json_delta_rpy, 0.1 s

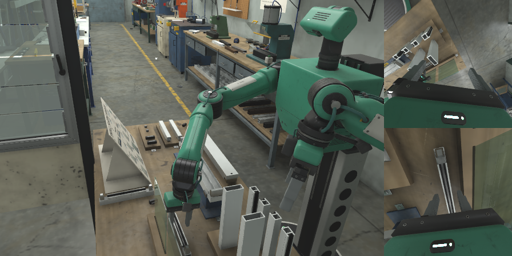R 665 163 852, 9 0 -100, 100 2 9, 46. L 508 470 1187, 23 0 -97, 63 76 15, 110. Base. Camera 863 888 1577, -28 -85 -44, -95 30 2

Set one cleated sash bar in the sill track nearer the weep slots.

{"right": {"position": {"x": 1.0, "y": 0.1, "z": -6.1}}}
